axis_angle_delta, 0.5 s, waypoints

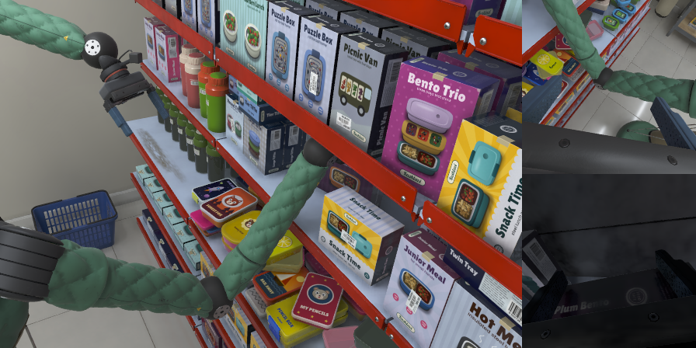R 787 -828 176, 86 -45 -24, -47 -88 -1, 109. L 494 -310 293, -24 -66 -71, -94 35 0, 110. Camera -438 -847 832, 81 21 -55, 27 -96 4

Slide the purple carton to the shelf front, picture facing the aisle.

right position: 1.2 -0.7 -1.1; rotation: -0.52 -0.39 -0.76 0.1
left position: 0.1 0.0 -0.1; rotation: -0.58 0.54 -0.62 0.3
